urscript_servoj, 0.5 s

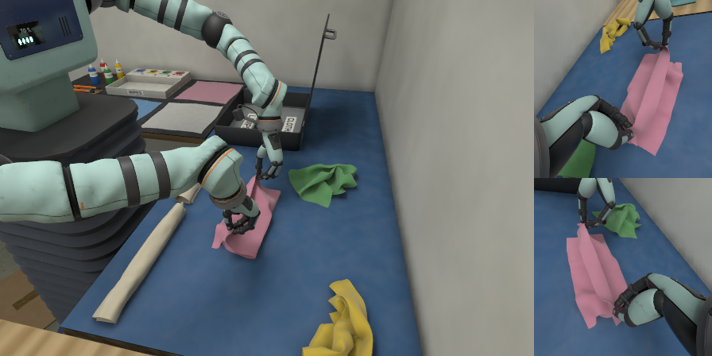R joints 49 31 -57 75 86 -76 41, 472 -91 68, -44 0 -90, 78 50 -38, 0, tips 13 37 102, 17 48 104, 3 46 104. L joints 58 37 -73 74 95 -64 37, 476 110 67, -44 0 -90, -78 50 38, 0, tips 13 -35 103, 18 -47 105, 3 -45 104. Torso joints 356. Base. Camera 662 -528 527, -21 79 -58, 97 25 0
servoj([0.8626, 0.5477, -1.0022, 1.3111, 1.4991, -1.3249, 0.7107]) # right
rq_move(255) # right
set_thumb([0.013, 0.037, 0.102]) # right
set_index([0.017, 0.048, 0.104]) # right
set_middle([0.003, 0.046, 0.104]) # right
servoj([1.0120, 0.6502, -1.2731, 1.2977, 1.6580, -1.1162, 0.6476]) # left
rq_move(255) # left
set_thumb([0.013, -0.035, 0.103]) # left
set_index([0.018, -0.047, 0.105]) # left
set_middle([0.003, -0.045, 0.104]) # left
set_torso([0.356])
set_base([0.000, 0.000, 0.0000])

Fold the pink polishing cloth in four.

servoj([0.8461, 0.5226, -1.0158, 1.2653, 1.5365, -1.3391, 0.6913]) # right
set_thumb([0.014, 0.043, 0.100]) # right
set_index([0.017, 0.042, 0.102]) # right
set_middle([0.003, 0.045, 0.104]) # right
servoj([0.9862, 0.6243, -1.2771, 1.2509, 1.7080, -1.1359, 0.6131]) # left
set_thumb([0.014, -0.043, 0.100]) # left
set_index([0.017, -0.041, 0.102]) # left
set_middle([0.003, -0.045, 0.103]) # left
set_base([0.000, 0.000, 0.0001])
